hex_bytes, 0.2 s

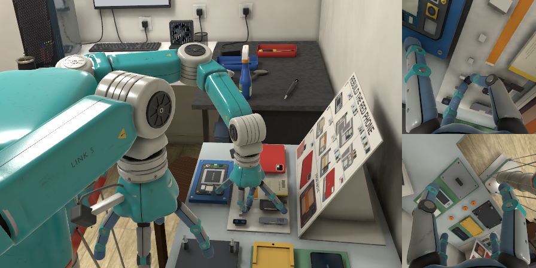R -83 402 456, 0 100 0, 2 0 100, 126, tips 0 -73 123, 72 0 123, 0 72 123, -72 0 123. L 85 669 917, 0 100 0, 47 0 88, 11, tips 0 12 123, 95 0 110, 0 -13 124, -96 0 108. Base. Camera 687, -2 45 89, 100 5 0

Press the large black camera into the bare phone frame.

800800800800800800000800800800800800800800800800800800800800800800800800800FFF8007F47F78008008008008177F3800800800800800800
